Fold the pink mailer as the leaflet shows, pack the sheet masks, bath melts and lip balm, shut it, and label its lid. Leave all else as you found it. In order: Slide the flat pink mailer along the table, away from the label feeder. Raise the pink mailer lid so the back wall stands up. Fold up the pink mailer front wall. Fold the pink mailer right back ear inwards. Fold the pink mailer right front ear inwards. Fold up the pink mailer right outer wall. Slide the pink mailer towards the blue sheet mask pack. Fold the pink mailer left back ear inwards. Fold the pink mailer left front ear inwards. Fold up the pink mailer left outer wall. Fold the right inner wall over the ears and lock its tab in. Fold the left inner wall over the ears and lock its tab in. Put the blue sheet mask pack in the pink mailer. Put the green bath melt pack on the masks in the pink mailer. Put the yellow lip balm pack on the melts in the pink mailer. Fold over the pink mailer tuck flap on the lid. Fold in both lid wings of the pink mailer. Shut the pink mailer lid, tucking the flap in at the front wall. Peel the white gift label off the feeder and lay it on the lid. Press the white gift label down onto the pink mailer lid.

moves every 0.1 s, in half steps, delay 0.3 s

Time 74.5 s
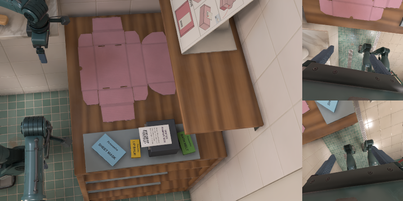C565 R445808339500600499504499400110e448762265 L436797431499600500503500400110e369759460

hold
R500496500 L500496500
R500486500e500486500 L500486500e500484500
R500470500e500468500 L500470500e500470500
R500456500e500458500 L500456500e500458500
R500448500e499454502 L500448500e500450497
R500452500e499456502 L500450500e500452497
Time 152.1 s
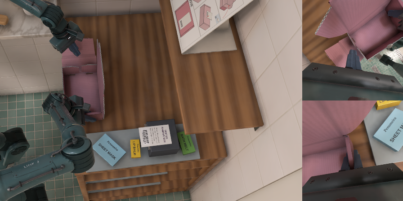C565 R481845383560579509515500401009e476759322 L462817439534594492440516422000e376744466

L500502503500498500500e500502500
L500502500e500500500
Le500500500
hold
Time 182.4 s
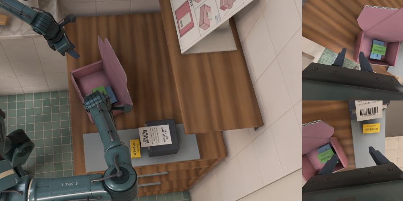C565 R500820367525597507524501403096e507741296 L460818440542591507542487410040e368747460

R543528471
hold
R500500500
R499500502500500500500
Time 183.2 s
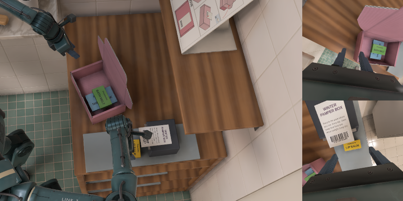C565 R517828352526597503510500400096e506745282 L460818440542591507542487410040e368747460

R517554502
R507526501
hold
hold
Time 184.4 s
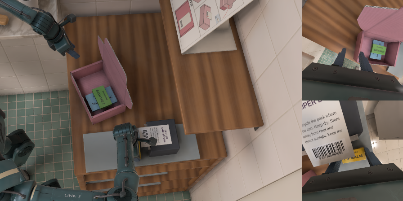C565 R523845352526597503510500400069e507753286 L460818440542591507542487410040e368748460

R492446501500500500492
R480424499
R476422498e497462479
R484452497e498470490
Re500488497
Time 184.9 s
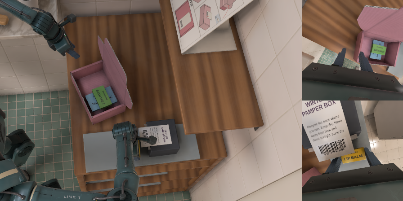C565 R522839352526597503510500400068e507750284 L460818440542591507542487410040e368748460

hold
R500500500
hold
hold
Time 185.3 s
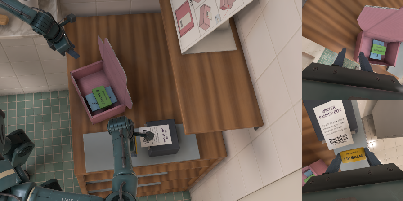C565 R518828351525597502510500400068e506744281 L460818440542591507542487410040e368747460

hold
R466480521500490500500
R435460542500478500500
R425456557500474500500
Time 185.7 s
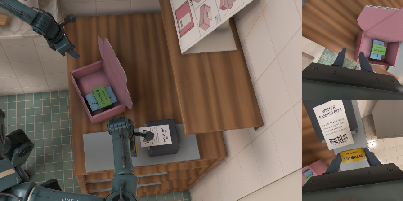C565 R518828351525597502510500400068e506745281 L460818440542591507542487410040e368747460

R430470564500474500500e500482558
R436488574500472500500e497486577
R443500585500474500500
R449506593502476501500
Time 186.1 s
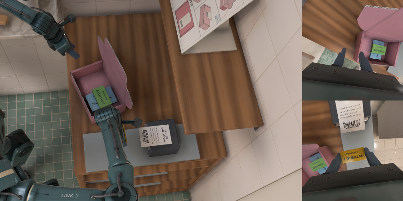C565 R506821360525597506524500403068e507742286 L460818440542591507542487410040e368747460

R455508596502480501500
R464506598
R468506599e469512597
R473518590e467512585
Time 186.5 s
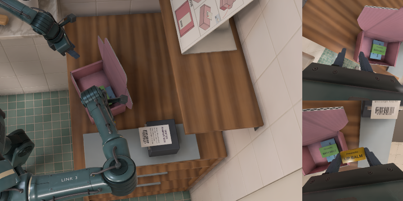C565 R494821379523597511542500409068e506741304 L460818440542591507542487410040e368747460

R480532578
R488560553
R495580530
R500570513
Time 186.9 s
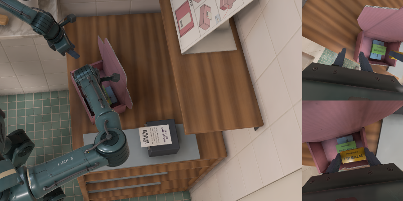C565 R487824399523597511544500410068e500745324 L460818440542591507542487410040e368747460

R500544503
R501520498
hold
hold
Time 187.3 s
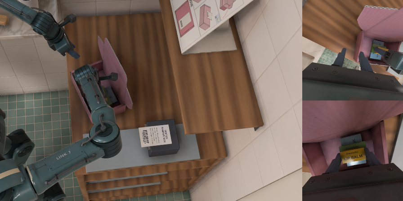C565 R486838405523597512544500410068e495754332 L460818440542591507542487410040e368748460

hold
R500500500500498500515 L527528484518496489494
L554552467532494478500
L564562465531494476500
R501492498 L555558479523496480500
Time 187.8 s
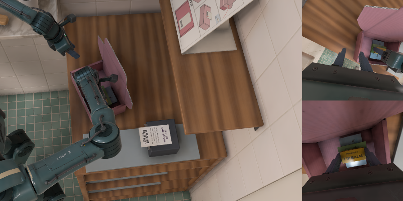C565 R486840405523597512544501410068e495756333 L460818440542591507542487410040e368748460

R501454493e509466489 L544556495513498488500
R502414486500502503492e517444477 L536554507
R504402477504510514500e526444454 L532554515
R505414467508518531500 L528552513500500500500
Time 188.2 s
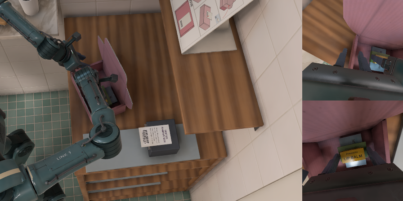C565 R486839405523597512545501411083e495756332 L471830435554580526544499410034e382757457

R508426457514528549492 L516534509
R509436452519534561500 L506510502
R509440450521538568492
R510440451522540569500
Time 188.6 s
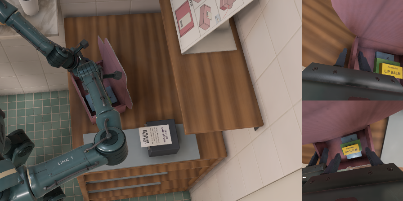C565 R487821400513598514539508408075e500746323 L478841437555579527545500411034e388764454

R510442451522540569492
R510442451521540568500
R514444456521538568492e491532400
R520450464522538569500e486532415
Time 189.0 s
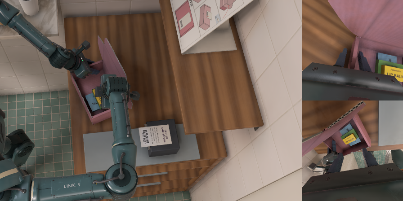C565 R489807390474592530503532405059e507750298 L479843437555579527545500410034e389765453

R534462485522540569493
R549474508521540568500
R560482525521538568500e485568495
R565490535522538569500e480590511
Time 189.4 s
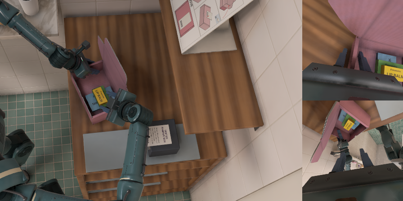C565 R491796381449569552464538415043e505757277 L479842437555579527545500410034e389765453

R565492538522540569500e470606519
R558494539521538565500e464604524
R532498543513526543500e473576532
R501500551507512519500e483546538
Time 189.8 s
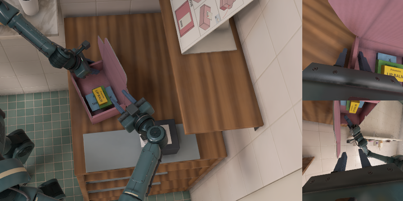C565 R503790385443525578423518438036e502771274 L479842437555579527545500411034e389765453

R482498555e488532545
R477502551500500500492e486530544 L500500500500500500492
R485502532e491520529
R492500512499500502492
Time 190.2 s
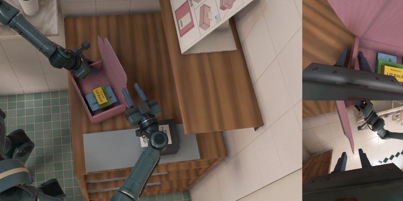C565 R511789392455501589411497455036e496787280 L479843437555579527545500410034e389765453

R499498502500502500492 L500498500500500500492
R498500499500500500492
R500502500500500500492 L500500500500500500492
R500502500500500500493
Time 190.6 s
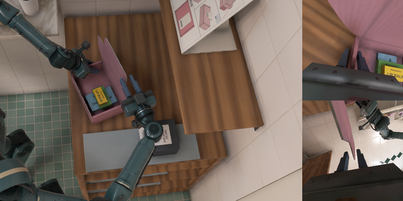C565 R508789401455500589411496455024e495791287 L479843437555579527545500410026e389765453

R500500500500500500495 L500502500500500500496
R500500500500500500497
R500500500500500500497 L500502500500500500497
L500502500500500500497
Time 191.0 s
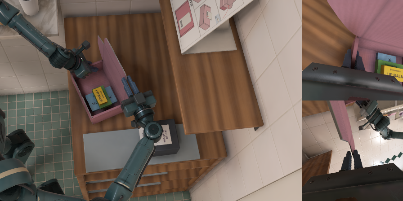C565 R508789401455500589411496455008e495791286 L479842437555579527545500410010e389765453

L500502500500500500497
L500502500500500500497
L500502500500500500497
L500502500500500500497
L500502500500500500497
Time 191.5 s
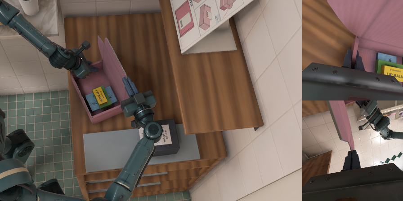C565 R507789401455500589411496455002e495791286 L479842437555579528545500410009e389765453

L500502500500500500497
L500502500500500500497
L500502500500500500497
R498500499502500494500 L500502500500500500497
R490502497515500468500 L500502500500500500497
R482504493529500438500 L500502500500500500497
R479508490535500425500
R479512490538500422500
R482516493539500420500e481524492
R485520493539500420500
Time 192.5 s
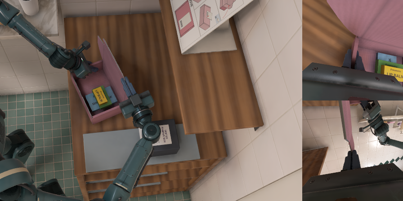C565 R505789400455500589413521456002e493793285 L479842437555579528545500411009e389765453

R488524495538502419500
R490526497538502419500
R494528498536502421500
R497528500538502422500
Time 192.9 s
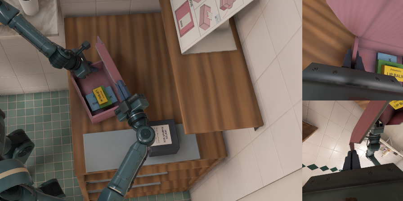C565 R501792398455499589441575470002e489799284 L479842437555579528545501411009e389765453

R502528501538502422500e480518511
R505528504536502421500e484514513
R509528505536502421500e486514517
R510526506536502421500
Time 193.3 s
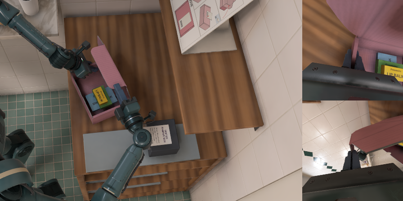C565 R499797397455499589492600497002e483805285 L479842437555579528545501411009e389765453

R513524509536502421500
R516522509535502425500
R510514506523502451500
R505506504507502482500
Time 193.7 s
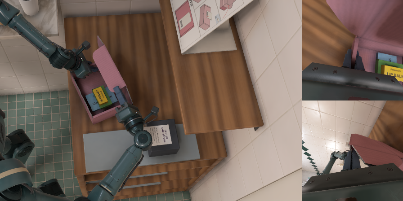C565 R501802397455499589547585525002e480808289 L479842437555579528545501411009e389765453

R497498500487502521500
R490490497473500553500
R488484495464500569500e512490474
R488480495462500575500e516486472
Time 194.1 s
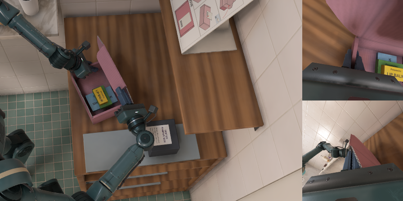C565 R502804398455499589573558537002e478809293 L479842437555579528545501411009e389765453

R490478497460500577500e518484476
R494476498461500580500e517482480
R497474500461500580500e520478483
R500476500464500572500
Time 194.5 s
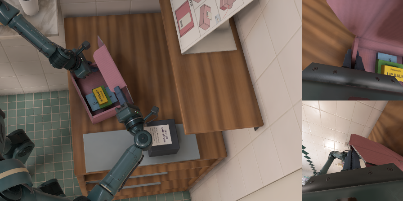C565 R500801397455500589539590520002e480807288 L479842437555579528545501411009e389765453

R500486500477500546500
hold
hold
hold
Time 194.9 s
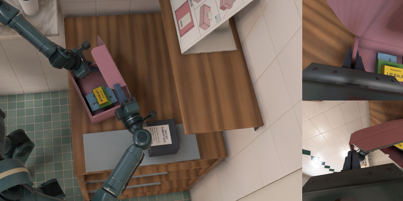C565 R500796397455500589484598492002e484803284 L479842437555579528545501411009e389765453

R502500501500500500524 L500500500498500499517
hold
R500500500 L502500501500500500500
hold
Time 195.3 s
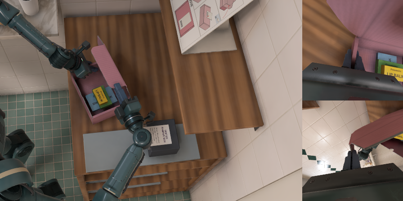C565 R500795397455500589477597489002e485803284 L479842437555579528545501411009e389765453

R500500500
hold
R505500491499500502500 L496492499
R515498471499500504500 L487480494
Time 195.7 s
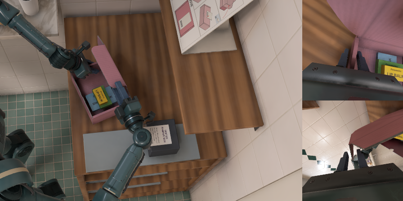C565 R500795397455500589477597489026e485803284 L479843437555579528545500411026e389765453

R525496453490502499514 L475460486
R533494444475508489500 L462436480e469462518
R536490446457516479500 L456424486500510503514e458446522
R532490456444520470500 L462430502499528507500e444436523
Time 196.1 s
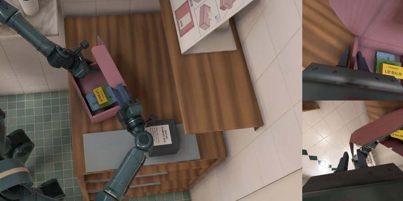C565 R502795393456500590475596487026e485802282 L477840436555579528545500411026e388764454

R527490468443518465500 L469442518499544510500
R521494479455510464500 L478454529500554513500
R517498483463502466500 L484460531498556514500e463432503
R515502489480484465500 L488462532500554513500e477440499
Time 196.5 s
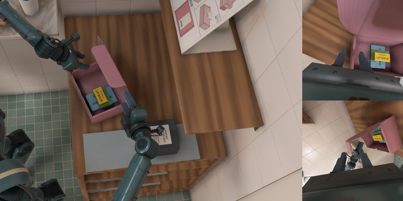C565 R509793383469537588489590458040e492789269 L469825435556580520532501405040e379754458

R511506493496468462500 L488462535501554511500
R505510497503456463500 L490464533500554513500
R504512498504452459500 L497464531500558513500e499516502
R504514501504450456500e508496525 L506464529498564511500e517532502
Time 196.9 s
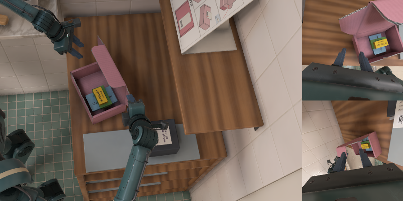C565 R512794379479561576514579440040e498777268 L465816442551586498493502400040e370741460

R506516502503446453500e509492529 L522468530493568505500
R506514502505442451500 L542472528490570494500
R504516501504448456500 L551480520488564490500
R504512498504456461500 L552484516488554490500
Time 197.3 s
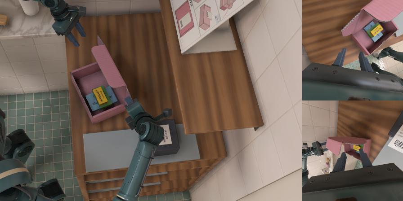C565 R513796379473566570557569456040e499778273 L465808449539589477452499412040e369743460

R504510498504460464500 L548488515491546492500
R503512500503454460500 L531492510495530493500
R504514501503446453500
R504514501505442449500 L502500504
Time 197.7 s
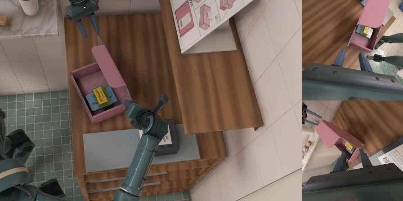C565 R514799379471573562587547485040e501777278 L476804453528584454419495442040e387749456

R506514500505442449500 L500500503
R503512500503460466500
R502504501502484486500 L500500500500500500500
R500500500
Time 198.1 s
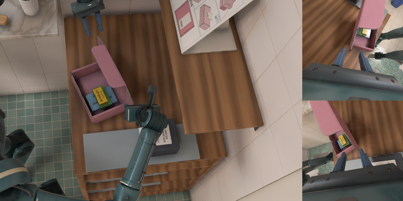C565 R515802379475581553596515523040e502776282 L478803454525583450414496450040e396751452

L500500500
R500502500500500500500 L500502500
R497516510501500498500 L505518491501500498500
R490536523501500496500 L510536479503498497500
R488548529501498496500 L513546472503498497500e494516500
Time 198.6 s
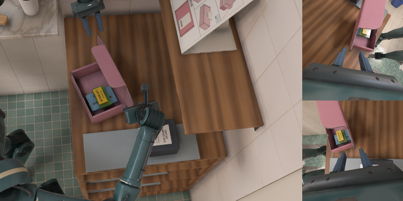C565 R516803379477583551594504535040e502775283 L479803454526583450414496450040e396751452

R488548529503498497492 L513546472501498496492e500514500
R493532520 L508532481
R496514507501500498492 L504514493
L500502500500500500492
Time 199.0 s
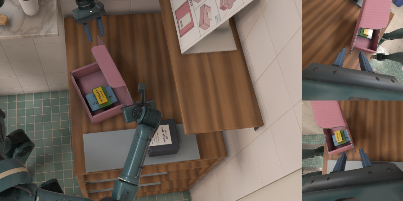C565 R514809383479583551593502536040e501778285 L480810451527583452414499449040e395754452

R500500500500500500492 L500500500
L500500500500500500492
R500500500500500500492
L500500500500500500493
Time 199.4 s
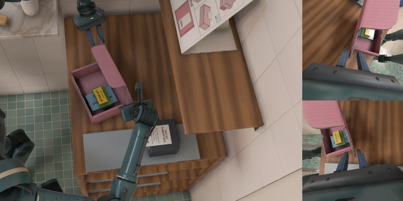C565 R513813386479583553593500536027e500780287 L481814448528583452414500449024e395755452

R500500500500500500496
R500500500 L500500500500500500497
R500500500500500500497
L500500500500500500497
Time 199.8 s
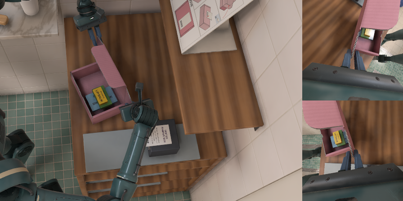C565 R513813386479583553593500536011e500780287 L481814448528583452414500449009e395755452

hold
hold
R500498500500502500500 L500500500500498500500
R493498499500516500500 L495500496502482501500
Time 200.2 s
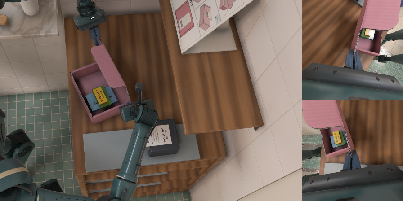C565 R513813386479583553593500536002e500780287 L481814448529583452414500449002e395755452

R487498497500536500500 L491500492502462501500
R481498497500546500500e498498472 L486500488502450501500
R482498500500548500500 L485500487500448503500
R482498500500548500500 L486500485499448502500
R480500502500550500500e498502496 L487500484500448500500e462464510
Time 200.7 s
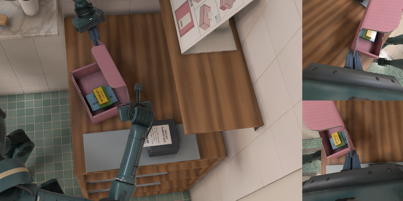C565 R512813385486583555597500524002e500781284 L481814447535583456422500437002e389754455

R482500503501552498500e495514509 L489500482500448500500e475456505
R480502504501552498500 L492502482500448500500
R482502506500552500500 L493504481500448500500
R484500507501550498500 L496502480498450499500e505476497
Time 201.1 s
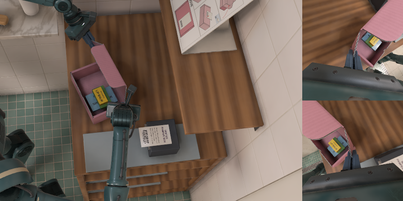C565 R508813385507583556599500488002e499781281 L478814444549583473451501413002e378748459

R482500508501550498500 L496502480498450499500e510500498
R482502511503550500500 L497504482498450499500
R484502513503552500500 L500504482498448499500
R487502512502552501500 L503502481497446500500
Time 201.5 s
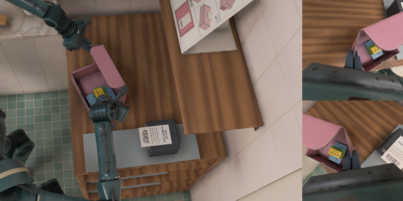C565 R504813386526582551590499456002e498786286 L476814441557582492483502402002e377740458

R488500514502550501500 L506502481496448499500
R490500515502550501500 L507504482496448499500
R485504511507544492500 L502508483501456490500
R482510506514534480500 L492516485505466478500
